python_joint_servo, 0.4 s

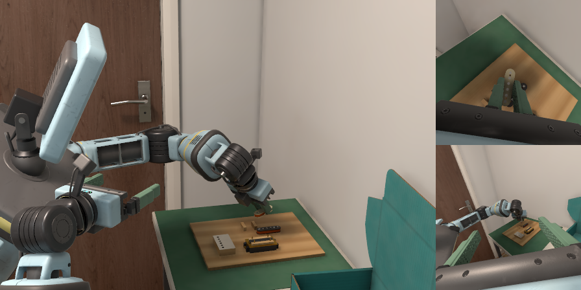R joints 88 42 1 140 -83 68 14, 386 -140 1132, 38 92 -7, 93 -38 3, 110. L joints 124 40 -81 93 -128 105 95, 649 312 872, 38 46 -80, 77 -64 0, 17. Torso joints 264. Camera 599 -1050 1552, -5 94 -35, 100 6 1
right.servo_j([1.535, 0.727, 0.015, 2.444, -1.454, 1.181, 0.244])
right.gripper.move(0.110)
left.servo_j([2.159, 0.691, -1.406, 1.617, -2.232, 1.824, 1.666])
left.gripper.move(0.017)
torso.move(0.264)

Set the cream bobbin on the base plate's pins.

right.servo_j([1.525, 0.726, 0.017, 2.447, -1.456, 1.180, 0.241])
left.servo_j([2.162, 0.669, -1.416, 1.721, -2.218, 1.725, 1.545])
left.gripper.move(0.011)
torso.move(0.266)
